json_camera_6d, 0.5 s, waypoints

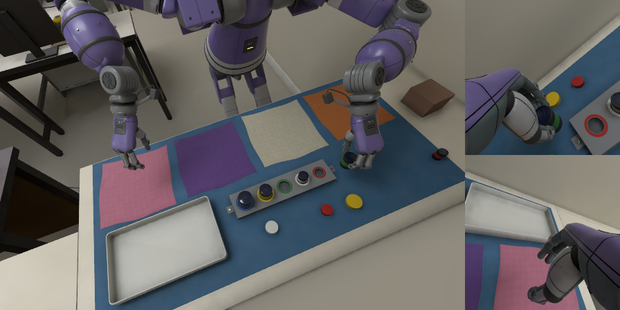R -272 3 662, 9 53 84, -19 84 -51, 50, tips 15 14 125, 24 79 126, 6 79 126, -10 40 66. L 339 9 628, 9 53 84, -23 -81 54, 28, tips 15 -24 124, 24 -68 125, 5 -67 125, -10 -42 56. Base. Camera 674, -9 -53 -84
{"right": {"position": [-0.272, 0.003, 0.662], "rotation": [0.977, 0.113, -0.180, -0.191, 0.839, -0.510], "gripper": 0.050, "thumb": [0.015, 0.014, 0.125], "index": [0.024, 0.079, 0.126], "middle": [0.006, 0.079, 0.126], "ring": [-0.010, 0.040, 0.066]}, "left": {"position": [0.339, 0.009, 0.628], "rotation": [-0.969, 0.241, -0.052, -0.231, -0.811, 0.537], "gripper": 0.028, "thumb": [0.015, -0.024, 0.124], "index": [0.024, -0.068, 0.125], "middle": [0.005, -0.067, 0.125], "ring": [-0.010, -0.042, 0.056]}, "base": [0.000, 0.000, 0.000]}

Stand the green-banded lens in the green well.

{"right": {"position": [-0.272, 0.003, 0.662], "rotation": [0.977, 0.112, -0.180, -0.191, 0.839, -0.510], "gripper": 0.050, "thumb": [0.015, 0.014, 0.125], "index": [0.024, 0.079, 0.126], "middle": [0.006, 0.079, 0.126], "ring": [-0.010, 0.041, 0.066]}, "left": {"position": [0.235, 0.033, 0.622], "rotation": [-0.984, 0.176, -0.006, -0.151, -0.829, 0.539], "gripper": 0.013, "thumb": [0.016, -0.041, 0.120], "index": [0.023, -0.059, 0.123], "middle": [0.006, -0.059, 0.123], "ring": [-0.010, -0.043, 0.056]}, "base": [0.000, 0.000, 0.000]}
